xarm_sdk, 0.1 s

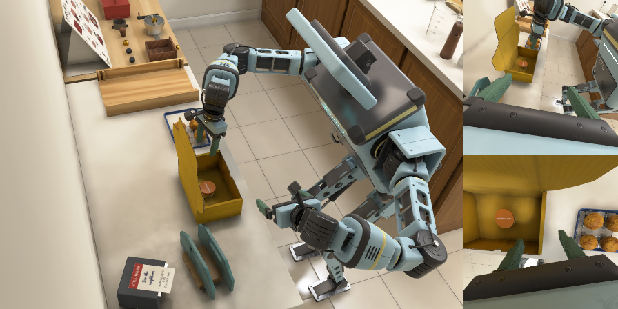R 582 -106 122, 17 6 -98, 29 -96 0, 70. L 507 293 286, 1 -87 -50, -100 0 -1, 110. Base. Camera 962 981 1283, -28 -63 -72, -94 34 6
right.set_servo_cartesian([581.8, -106.3, 122.1, -179.7, -10.3, 16.7])
right.set_gripper_position(538)
left.set_servo_cartesian([507.0, 292.9, 285.9, -178.7, -60.1, -91.1])
left.set_gripper_position(850)
base.move(0.0, 0.0, 0.0)

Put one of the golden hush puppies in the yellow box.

right.set_servo_cartesian([572.0, -160.4, 116.1, -180.0, -9.6, 24.8])
left.set_servo_cartesian([506.7, 293.1, 285.8, -178.8, -60.1, -91.1])
base.move(0.1, 0.2, 0.0)
